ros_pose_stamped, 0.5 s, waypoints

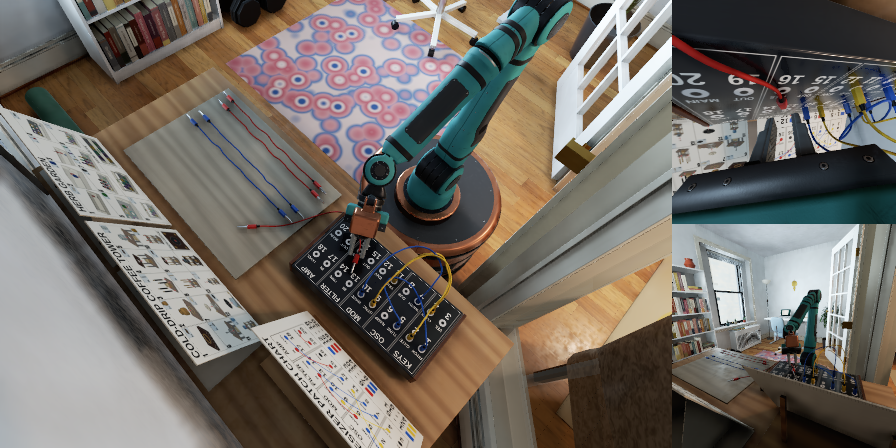R 599 -12 102, 76 30 -58, -37 93 0, 22. Base. Camera 1005 149 1113, -39 -23 -89, -60 79 6
pose: {position: {x: 0.5994, y: -0.0116, z: 0.1018}, orientation: {x: -0.168, y: 0.873, z: 0.087, w: 0.449}}
gripper: {position: 0.0217}
base: {forward: 0.0000, left: 0.0000, turn_left: 0.000}

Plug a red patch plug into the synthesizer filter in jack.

pose: {position: {x: 0.5966, y: -0.0088, z: 0.0770}, orientation: {x: -0.145, y: 0.877, z: 0.075, w: 0.451}}
base: {forward: 0.0001, left: 0.0001, turn_left: 0.000}
